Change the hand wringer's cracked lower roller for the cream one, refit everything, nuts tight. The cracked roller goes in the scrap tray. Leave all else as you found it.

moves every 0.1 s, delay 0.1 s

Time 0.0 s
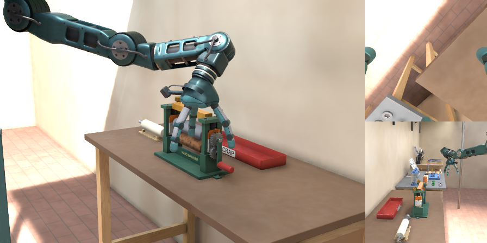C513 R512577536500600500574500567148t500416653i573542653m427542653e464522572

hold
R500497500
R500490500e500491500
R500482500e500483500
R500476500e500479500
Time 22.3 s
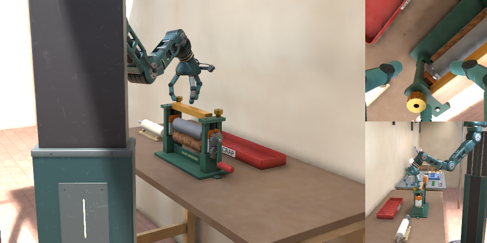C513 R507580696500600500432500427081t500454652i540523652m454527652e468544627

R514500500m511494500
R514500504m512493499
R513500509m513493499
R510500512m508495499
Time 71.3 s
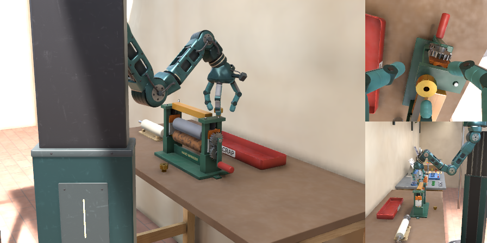C513 R534579643500600500403500476068t500458653i537521653m462522653e476557601

R498500503500534500500t500506500i495497500m504497500
R500500501500535500500t500506500i495497500m504497500
R500500500500535500500t500506500i495497500m505497500
R500500500499533500500t500506500i495497500m505497500
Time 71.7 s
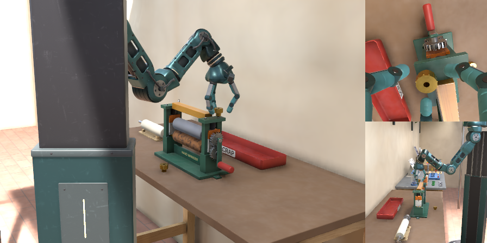C513 R533579644500600501403500526057t500465653i531518653m466519653e476554606

R500500500499520500500t500506500i495497500m505497500
R500499500500507500500t500506500i495497500m505497500
Rt500506500i495497500m505497500
R500500500t500506500i495497500m505497500
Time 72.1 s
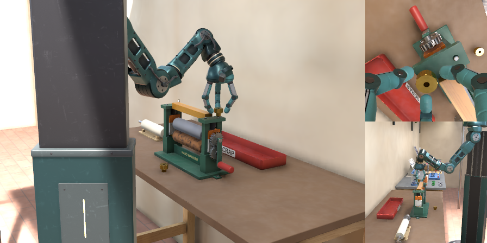C513 R533579644500600500413500549043t500472653i526515653m472516653e478552610

Rt500506500i495497500m505497500
Rt500506500i495497500m505497500
Rt500506500i495497500m505497500
Rt500506500i495497500m505497500
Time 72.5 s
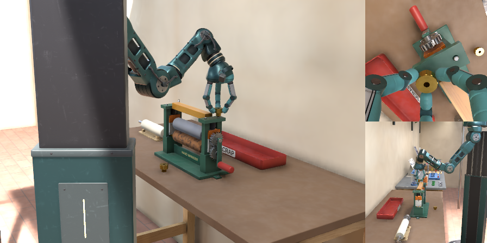C513 R533579644500600500413500549030t500479653i520512653m478513653e478551610

Rt500501499i494497499m505497500
Ri499499499m505497500
Rt500506497i494497497m504498498
Rt500514495i487492493m511494494
Rt500519492i480488489m517490490
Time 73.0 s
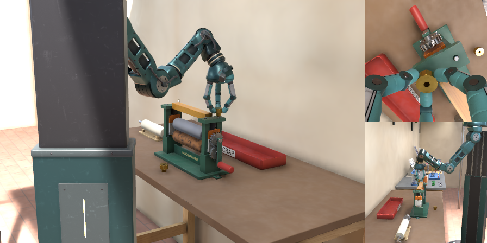C513 R533579644500600500413500549025t500480653i519511653m482511653e478551610

R499499500500498500500t500516494i482489491m515491492
R499499500500487500500
R499499500500474500500t500515493
R499499500500469500500t500516492i481488489m516491491
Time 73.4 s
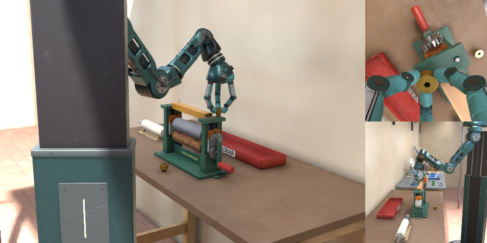C513 R534579644500600500409500542023t500482653i518510653m482510652e478552609

R499499500500468500500t500517492i480488489m517490491
R499499500500468500500t500518491i478487487m519489489
R499499500501468500500i478486487
R499499499501468500500i478486487
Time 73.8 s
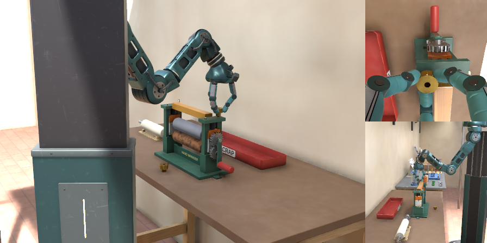C513 R534579644500600499400500496022t500482653i518510653m483510652e476556604

R499499499500470500500i478486487
R499497500500482500500
R499495499500494500500
R500495499
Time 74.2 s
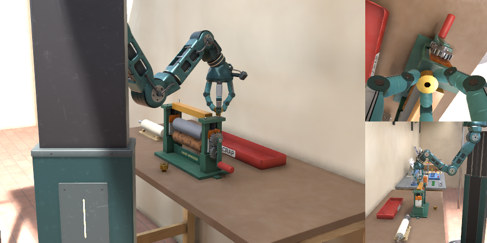C513 R533578644500600500410500457022t500482653i518510653m483510652e476557601

hold
hold
hold
R499493500
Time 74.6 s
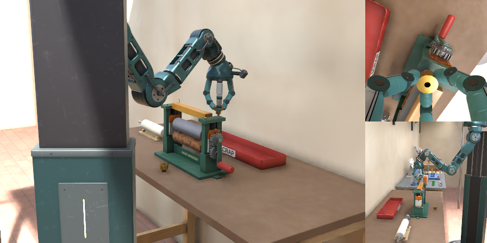C513 R534577644500600500410500456022t500482653i518510653m483510652e476557601

R498487499500501500500i478486487
R494485493500505500500i478486487
R489487485500509500500i478486487
R480495475500514501500i478486487
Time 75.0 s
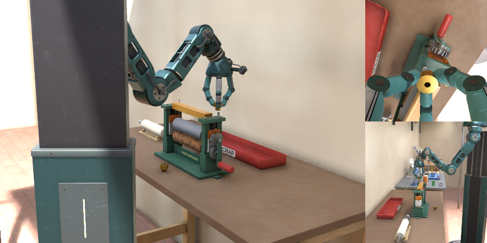C513 R533573643500600500409500459022t500482653i518510653m483510652e477556602

R473505467499518501500i478486487
R471517466499520500500i478486487
R472527470499520500500i478486487
R476537477499519500500i478486487
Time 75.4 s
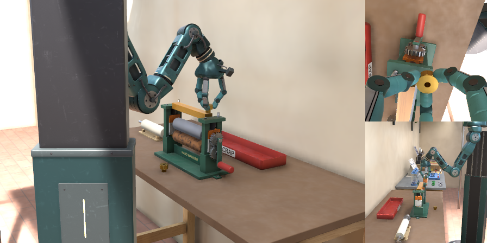C513 R522575631500600500401500483022t500482653i518510653m483510652e469562595

R481543485499518500500i478485487
R485547490499517501500i478485487
R487549494499516501500i478485487
R489549496499515500500i478485487
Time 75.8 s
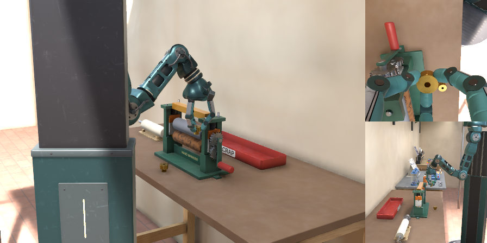C513 R513593623499600499401499511022t500482653i518510653m483510652e456568585

R490549497500515499500i478485487
R489549496500516499500i478485487
R488547495500516499500i479485487m519490489
R491542496500513499500i479485486
